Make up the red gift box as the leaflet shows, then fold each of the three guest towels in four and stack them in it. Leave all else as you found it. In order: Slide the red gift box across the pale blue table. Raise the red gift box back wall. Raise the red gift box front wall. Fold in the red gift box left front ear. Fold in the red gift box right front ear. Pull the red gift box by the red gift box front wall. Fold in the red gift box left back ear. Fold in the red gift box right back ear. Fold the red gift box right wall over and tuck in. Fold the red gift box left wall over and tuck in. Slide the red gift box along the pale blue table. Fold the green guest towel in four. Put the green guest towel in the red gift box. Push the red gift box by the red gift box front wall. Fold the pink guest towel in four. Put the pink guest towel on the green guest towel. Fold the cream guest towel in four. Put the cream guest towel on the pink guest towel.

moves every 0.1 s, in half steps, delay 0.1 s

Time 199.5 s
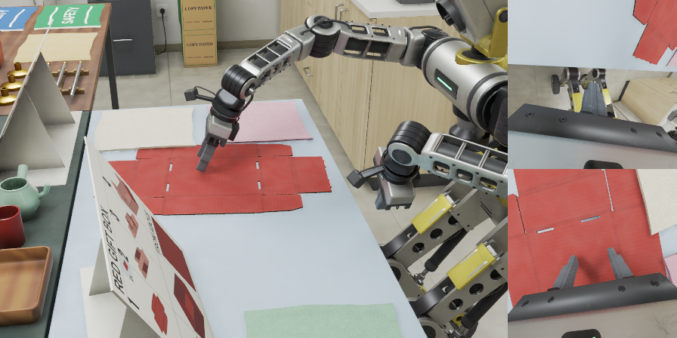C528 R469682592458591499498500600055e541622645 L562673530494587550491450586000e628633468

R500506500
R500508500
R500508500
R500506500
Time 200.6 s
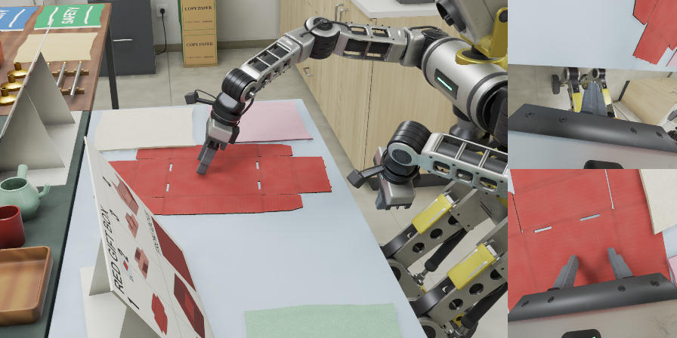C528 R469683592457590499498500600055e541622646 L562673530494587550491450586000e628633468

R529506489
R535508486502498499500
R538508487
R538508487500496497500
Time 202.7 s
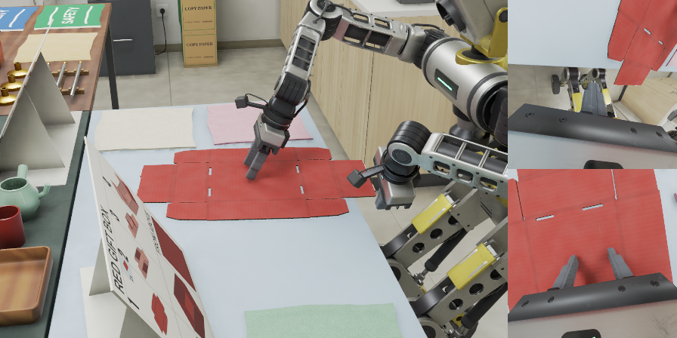C528 R502683586457590496492501600055e543612654 L562673530494587550491450586000e628633468

R564508502502496496500
R564508502
R562508503502496499500
R562508503
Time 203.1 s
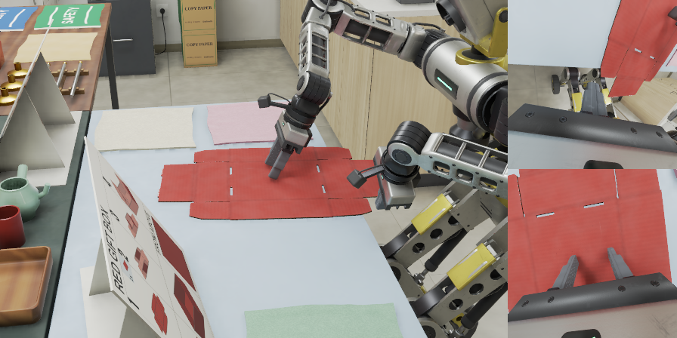C528 R514683586458590495490500599055e544610656 L562673530494587550491450586000e628633468

R562510503503496497500
R564510502
R564510502502496499500
R552510501
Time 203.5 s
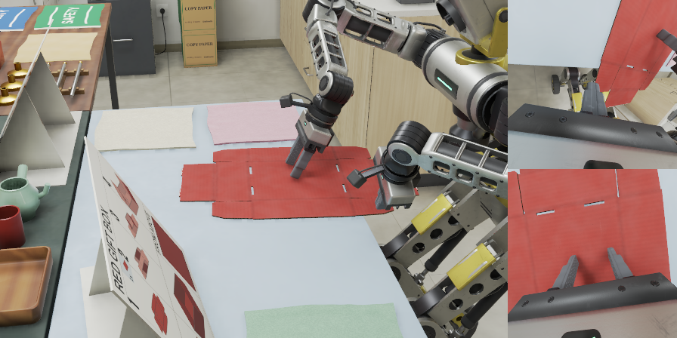C528 R525683586458590495489500599055e545607656 L562673530494587550491450586000e628633468

R538508502502496496500
R523508502
hold
hold
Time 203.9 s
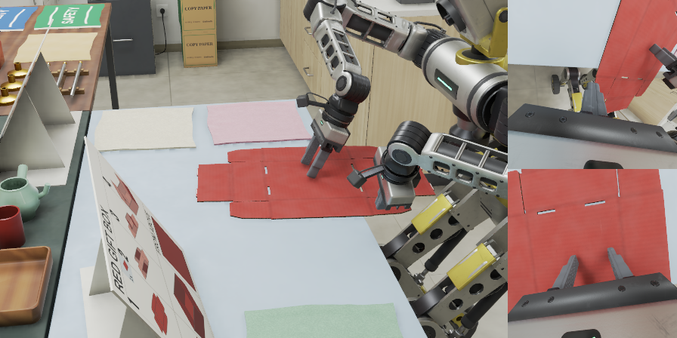C528 R532683586458591494487500599055e545607656 L562673530494587550491450586000e628633468

hold
L498506501
L497512503500502500500
L497520505500506500500
L496524508500508500500
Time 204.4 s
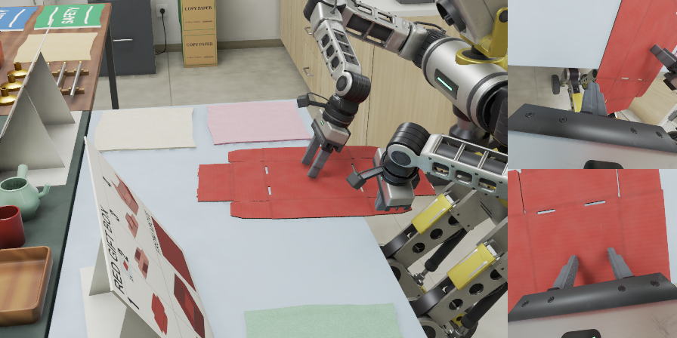C528 R532683586458591494487500599055e545607656 L562675530495587550492450586000e627633468

L496526508500508500500
L496526508500508500500
L495526507500506500500
L495526507500506500500
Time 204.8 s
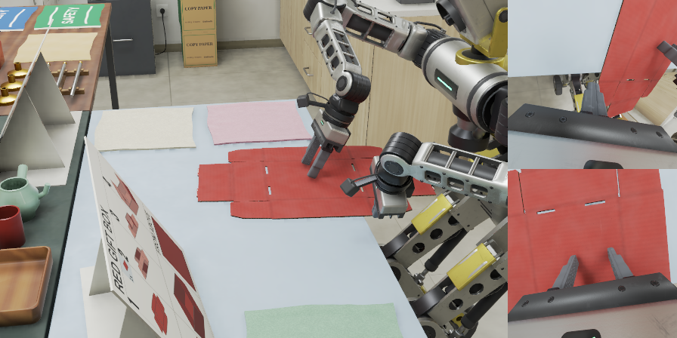C528 R532683586458591494487500599055e545607656 L561681532498587550497450587000e624634468

L496526508500508500500
L495526509500508500500
L496526511
L499524511
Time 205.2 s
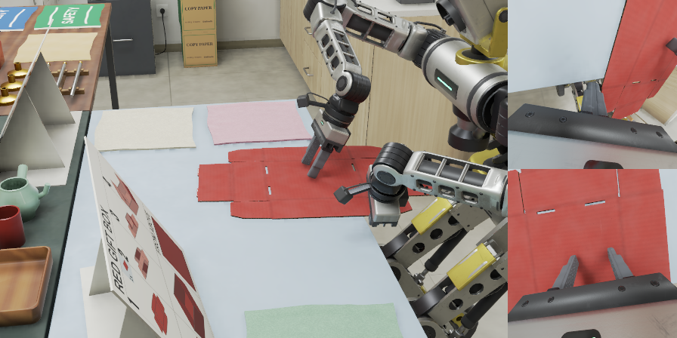C528 R532683586458591494487500599055e545607656 L560687534501587550501450587000e621635469

L500516516
L498510520
L498504520
L499502514
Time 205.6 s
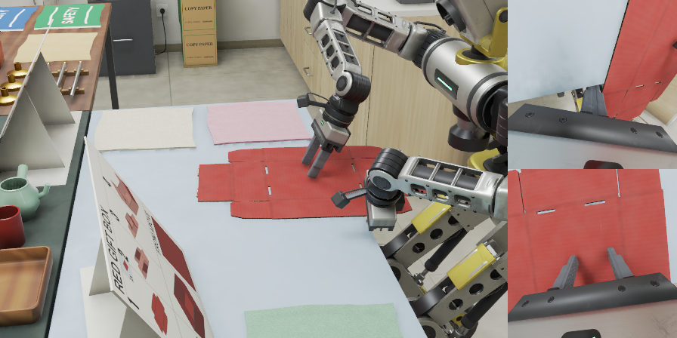C528 R532683586458591494487500599055e545607656 L560689538501587550501450587000e618636469

L501500507
hold
R503510500
R503508500 L498500501
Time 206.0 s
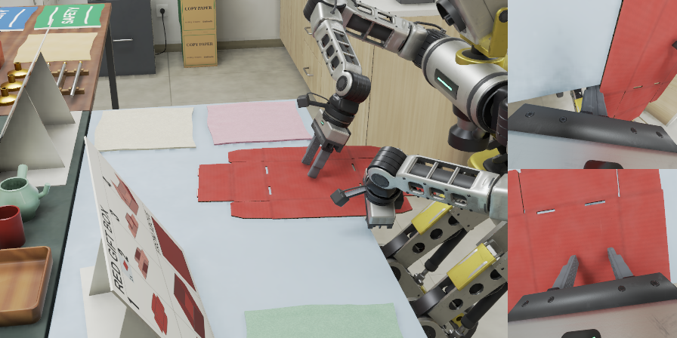C528 R532683586458591494487500599055e545607656 L560689539501587550501450587000e618636469

L498498501
L498494501e499492498
L498486501
L498482501
L498480501
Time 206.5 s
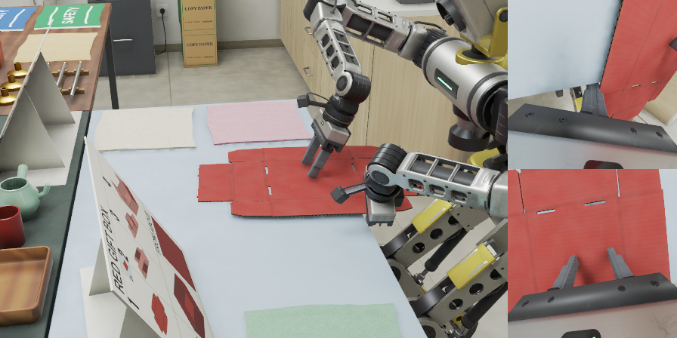C528 R532683586458591494487500599055e545607656 L560687539501587550501450587000e618635469

L498476501
L498470504
L499468508
L499470511
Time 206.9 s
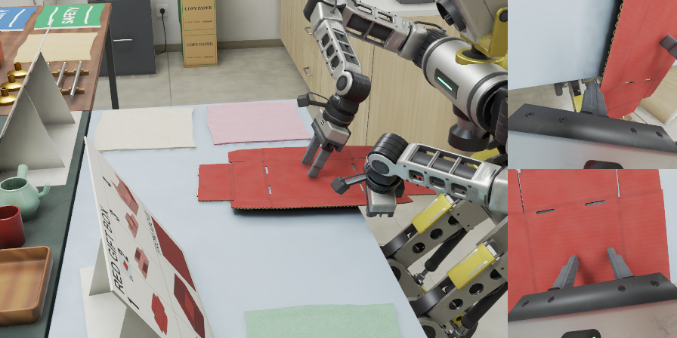C528 R532683586458591494487501599055e545607656 L560681540501587550501450587000e617634469

L499472514
L498474517
R503508500 L498476520
L498478523
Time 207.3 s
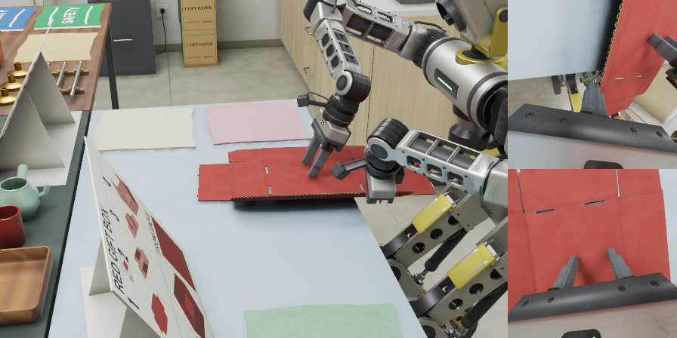C528 R532683586458591494487501599055e545607656 L560675544501587550501450587000e614633470

L498480525
R503508500 L498484523
L499490514
R503508500 L498496507
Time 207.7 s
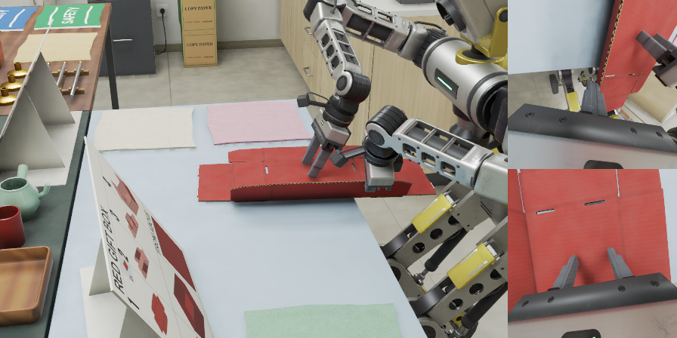C528 R532683586458591494487501599055e545607656 L560673547501587550501450587000e611632471

hold
hold
L497496513
L498492523
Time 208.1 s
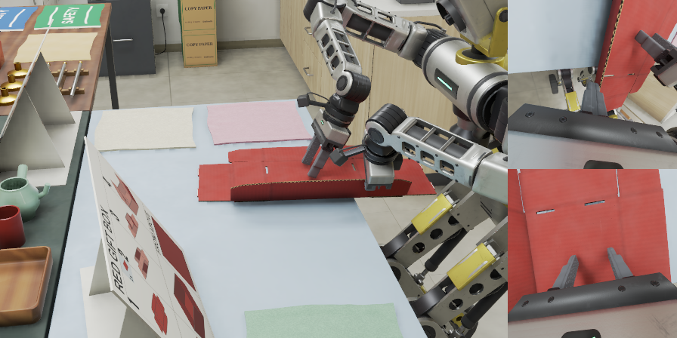C528 R532683586458591494487500599055e545607656 L560672549501587550501450587000e610631471

L497492528
L496496529e478488508
R502508499 L496498529
L497502528
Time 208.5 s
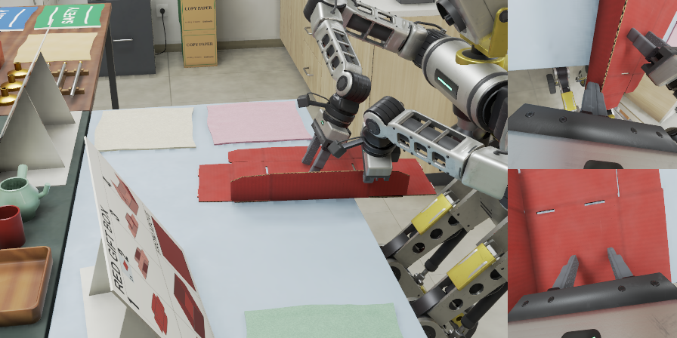C528 R532683586458591494487500599055e545607656 L559671555501587550501450587000e605629472

L497504528
L498506525
L498508523
L497508518
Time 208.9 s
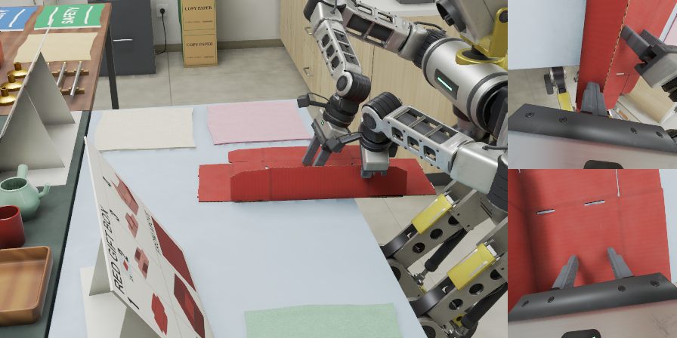C528 R532683586458591494487500599055e545607656 L559671560501587550501450587000e601629474

L497508513
hold
hold
hold
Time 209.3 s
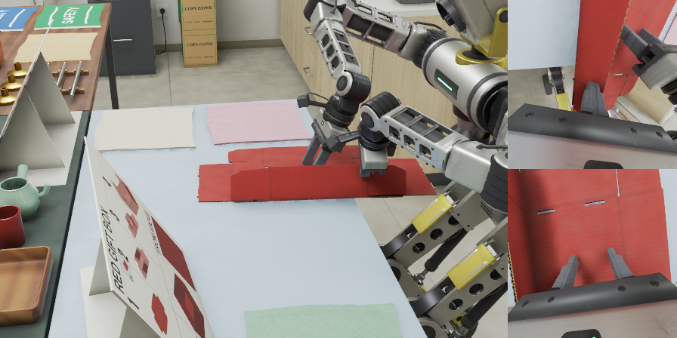C528 R532683586458591494487500599055e545607656 L559672561501587550501450587000e600629475

L499502493
L499500486
L499500477
L498500473
L500500472
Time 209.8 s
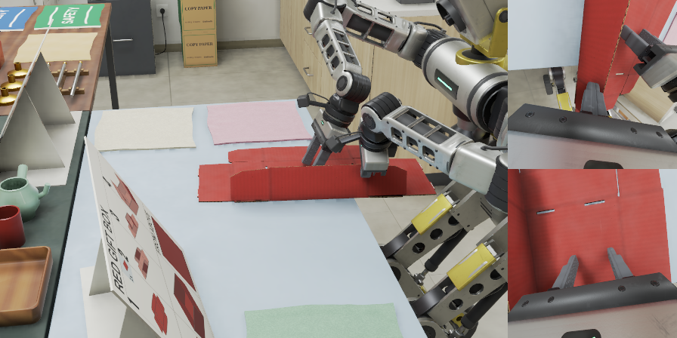C528 R532683586458591494487500599055e545607656 L559671558501587550501450586000e603630473

L500498469
L500498469
L501498470
L501500476
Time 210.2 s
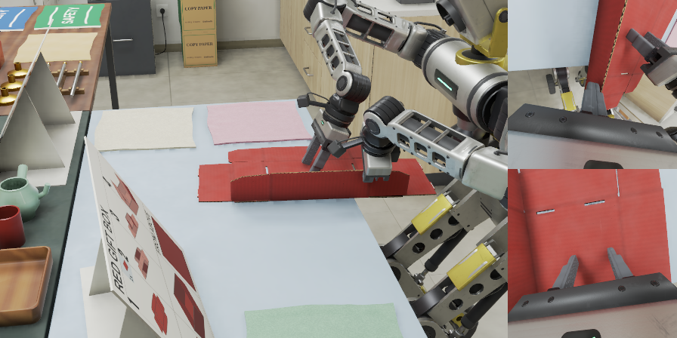C528 R532683586458591494487500599055e545607656 L559670551501587550501450587000e609630471

L499500483
L500500490
hold
hold
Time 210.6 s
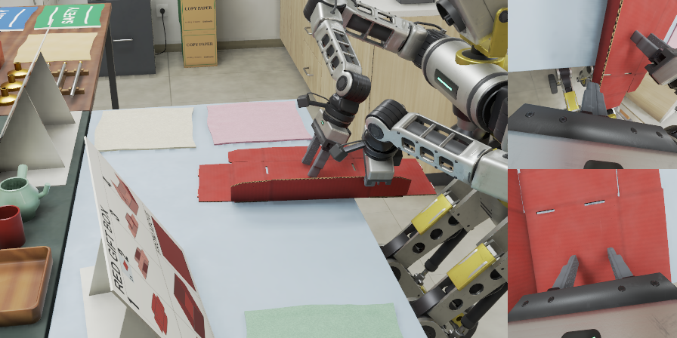C528 R532683586458591494487500599055e545607656 L559670548501587550501450587000e611631471

hold
L499506493
L500510484
L500512482
L500512482
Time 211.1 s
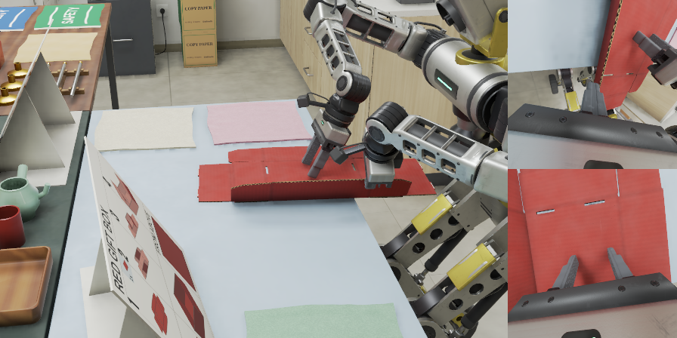C528 R532683586458591494487500599055e545607656 L560672546501587550501450587000e613631470

L500510482
L500510482
hold
hold
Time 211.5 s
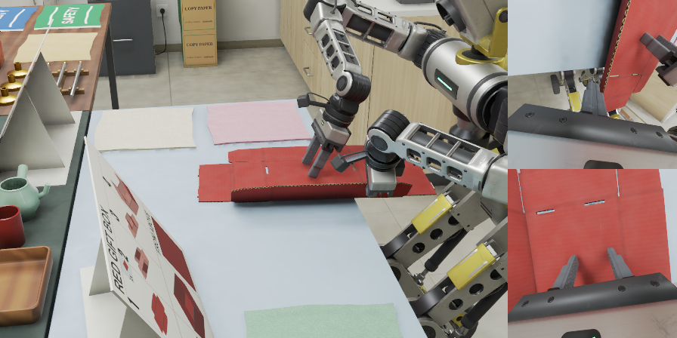C528 R532683586458591494487500599055e545607656 L560674542501587550501450587000e615632470

hold
L501494517
L501488533500498500500
L498488541
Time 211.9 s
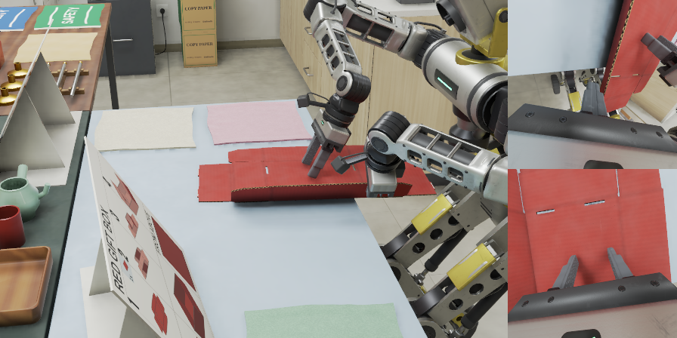C528 R532683586458591494487500599055e545607656 L560673546500587550501450587000e613632470

L492490540e465484511
L488494541e459488513
L488496541e459494513
L490502542e462496513
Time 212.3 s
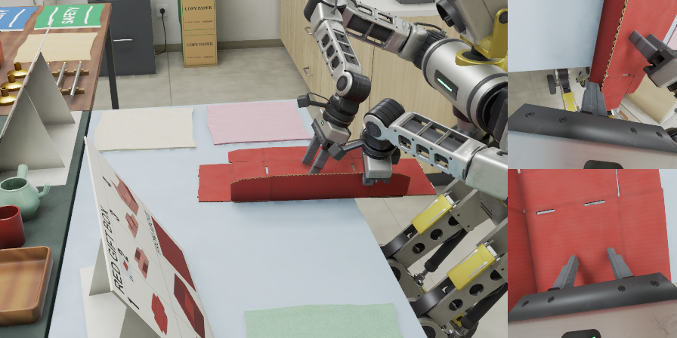C528 R532683586458591494487500599055e545607656 L558671555500587550500450587000e605630473

L490506542e465496514
R502510499 L492512538
L495516535
R502508499 L497518531
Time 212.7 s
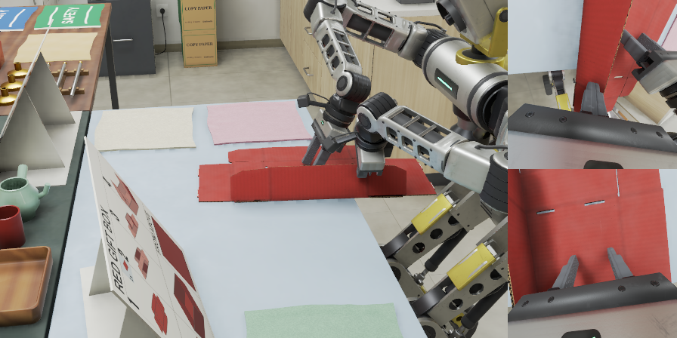C528 R532683586458591494487500599055e545607656 L557673563500587550500450587000e597629476

L496520527
L497522521
L498520517
L499516511
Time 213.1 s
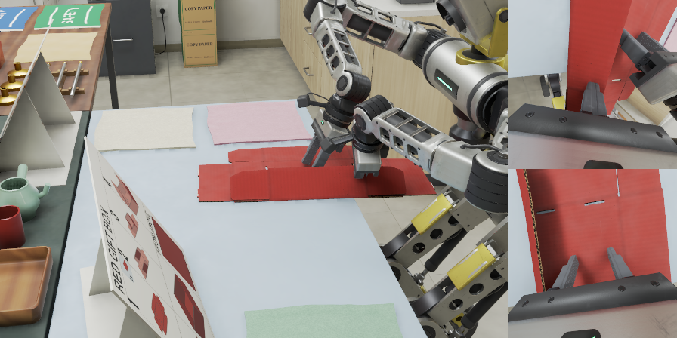C528 R532683586458591494487500599054e545607656 L557676567500587550500450587000e594630478

R502508499
hold
hold
hold
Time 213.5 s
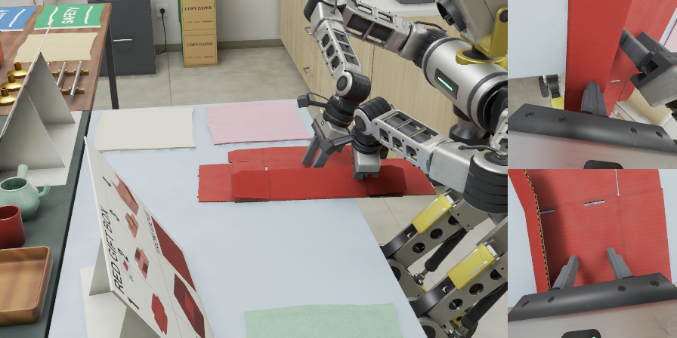C528 R532683586458591494487500599054e545607656 L557677567500587550500450587000e594631478

hold
hold
hold
hold
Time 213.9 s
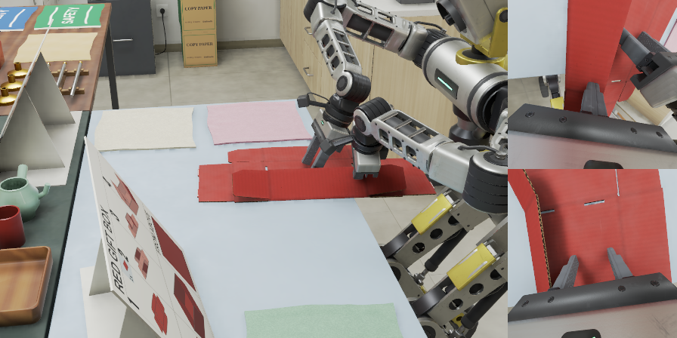C528 R532683586458591494487500599054e545607656 L557677568500587550500450587000e593631478

hold
L498506501
L499496496
L500486487
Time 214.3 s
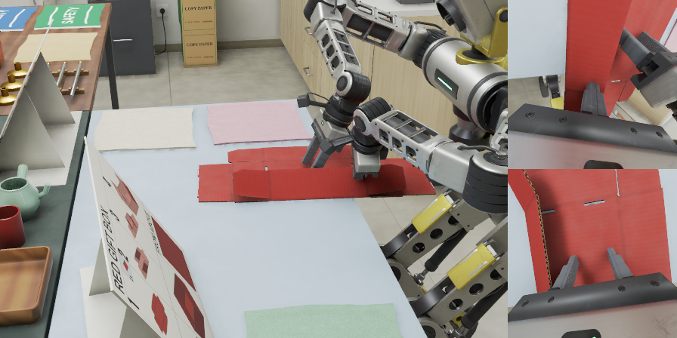C528 R532683586458591494487500599054e545607656 L557677567500587550500450587000e594630478

L501476476
L502470467
L501472460
L501476455
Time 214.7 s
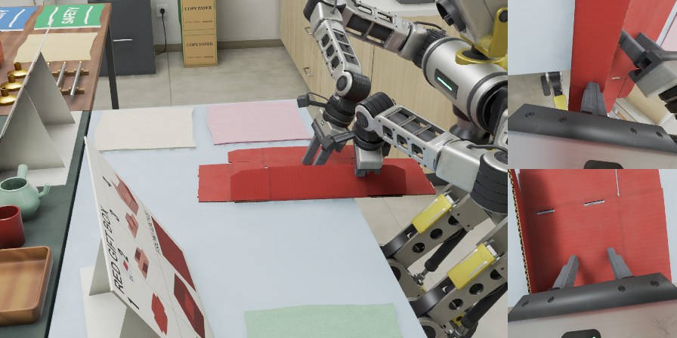C528 R532683586458591494487500599054e545607656 L557671562500587550500450587000e599629475

L502482449
L502488446
L502494452
L501494463
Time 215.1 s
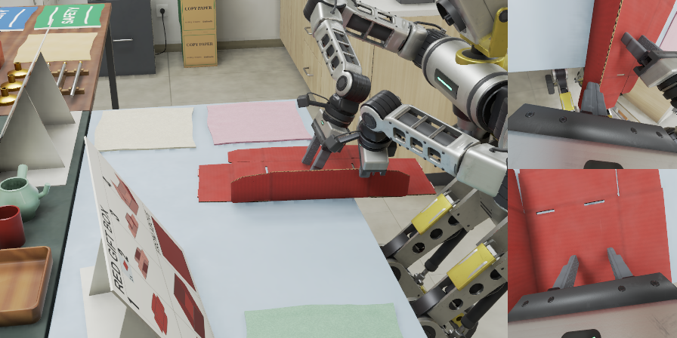C528 R532683586458591494487500599054e545607656 L558668551500586550500450586000e608630472

L499496480
hold
hold
R505498506499500496494 L494490502e494490502
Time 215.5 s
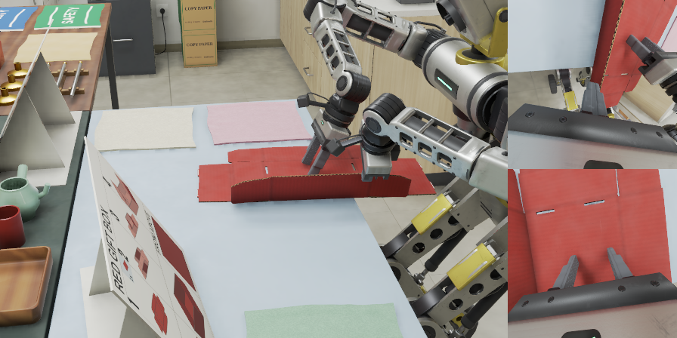C528 R532683586458591494487500599054e545607656 L558667548500587550501450587000e609630471

R507486512496498493481 L487478506e485486504
R509468521493498488500 L480468514497498503500e476480509
R513460528490498485474 L476466518494498505510e467478514
R517470536487498485500 L469476523488496507509
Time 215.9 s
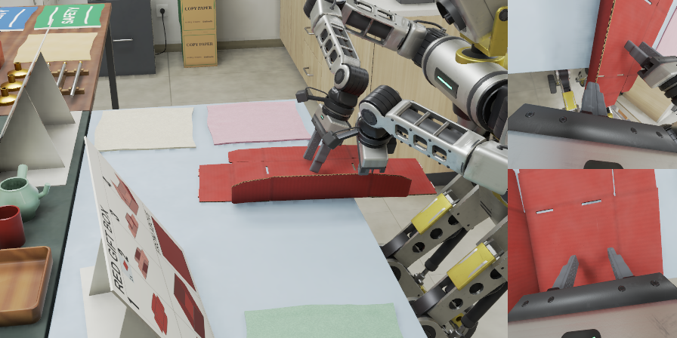C528 R534678591466594489486506599055e547606665 L554661550498588548501452588010e605626473

R520486540484498484468 L468490527483494511505
R523498546486498483500 L467498530480494514500
R525502549486498483495 L467498530480494514506
R525504549483496483500 L466500528480494514500
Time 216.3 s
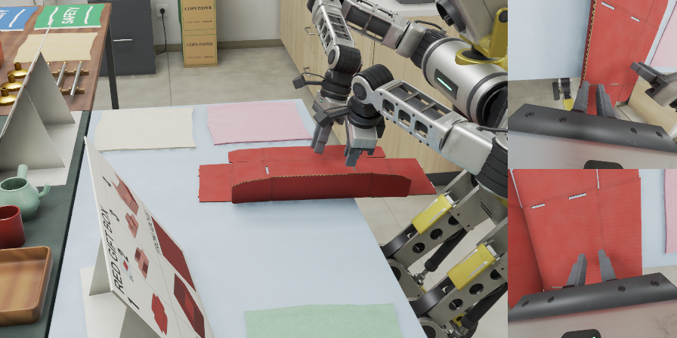C528 R538676599476595480486517597018e551609683 L547659555490592537501463593022e594621479

R524504548483496483495 L466498528480494514506
R524502548483498483500 L467498530480496514500
R525502549483498483496 L469498528480496514507
R525502549483496483500e555530569 L470502527480494514500
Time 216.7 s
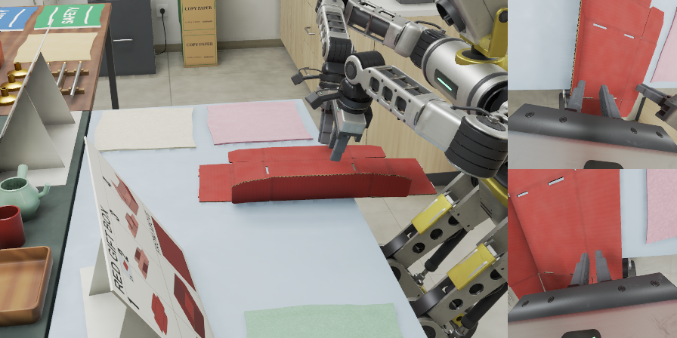C528 R544676610489594467487532594008e560617701 L540659562479595522500477597035e584615487

R525502549484496484492 L469508526479494515506
R524500548484498484500 L474528519479494515500
R524504548486498483500 L479546515480494514504
R522516539489498486500 L484556508485494513500
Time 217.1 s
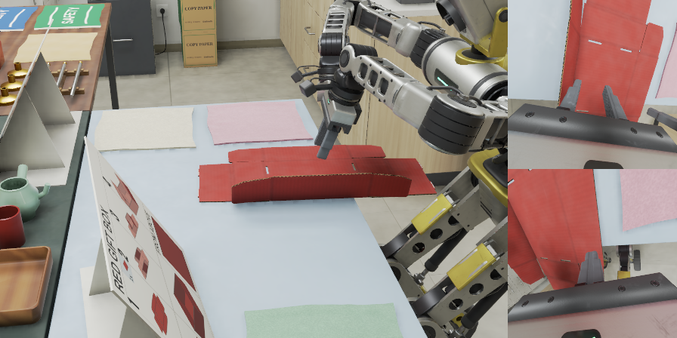C528 R549676620500589455489545589000e574625714 L534663567468595506497493600045e576612497

R517532527492498491500 L488560507488496510500
R511544514 L493560504e483516517
R508552506 L498558501
R506546498500500500500 L502548499500500500500
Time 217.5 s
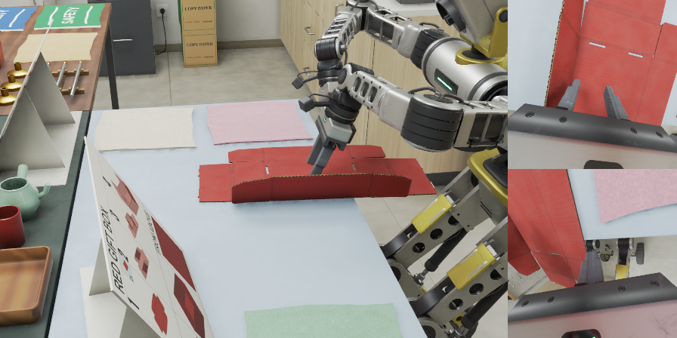C528 R553685626506587451491549586000e579630718 L532677568463593498495500600044e572616500

R502532493 L500536500
R501516494 L500518500
hold
hold
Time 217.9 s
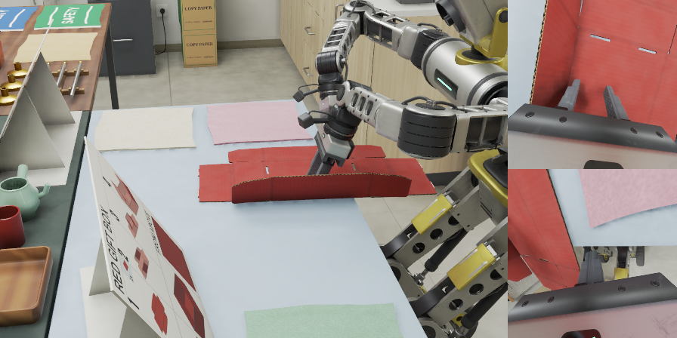C528 R553690625506587451491550586000e577631717 L532682568463593498495500600044e571618500

hold
L500502500
L500504500
L500508500
L500508500
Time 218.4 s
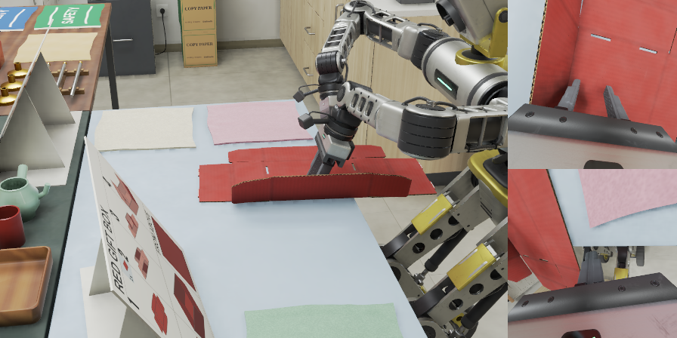C528 R553690625506587451491550586000e577631717 L532683568463593498495500600044e571619500

L500506500
L500508500
L500510500
hold
L500512500
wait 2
R500500490
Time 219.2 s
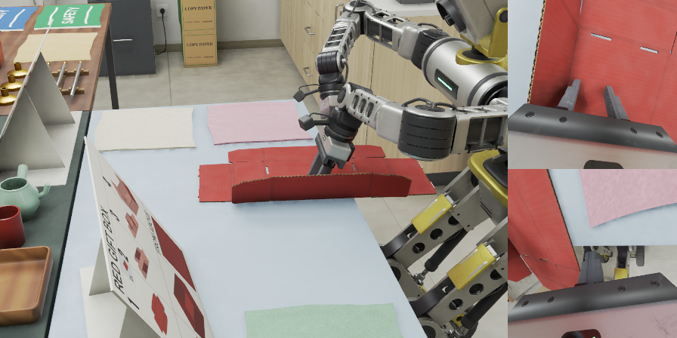C528 R553690625506587451491550586000e577631717 L532683568462592498495500600044e571619500

R502500480
R502498480
R500492487
R499480493
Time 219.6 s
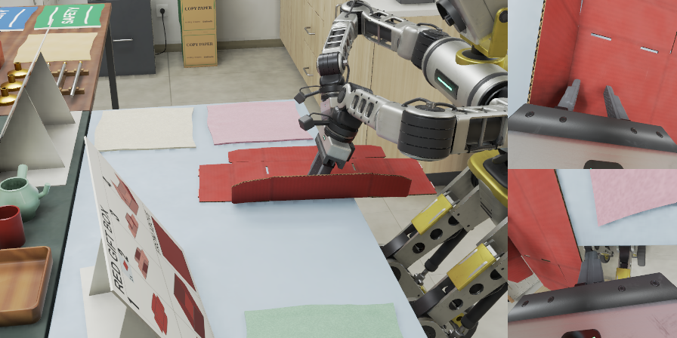C528 R554689621506587451491549586000e574630715 L532683568462592498495500600044e571619500

R499470496e501484502
R499466496e499480496
R500464490
R497460484
